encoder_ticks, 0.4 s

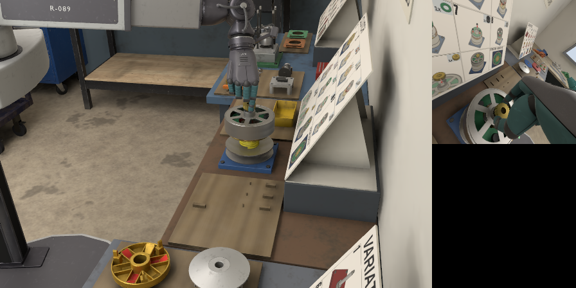R joints -7 83 144 -32 -87 100, 684 -16 161, 2 9 -100, 1 -100 -9, 8, tips 15 27 122, 15 67 123, 7 32 70, -8 28 65, -17 31 56. Torso joints 702. Base. Camera 606 -1083 660, -1 87 -50, 100 -1 -4
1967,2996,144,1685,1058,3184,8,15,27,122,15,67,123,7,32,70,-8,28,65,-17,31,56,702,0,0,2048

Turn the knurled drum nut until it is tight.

1999,3004,223,1842,792,3686,0,18,47,115,19,44,117,7,32,70,-8,28,64,-16,31,58,702,0,0,2048
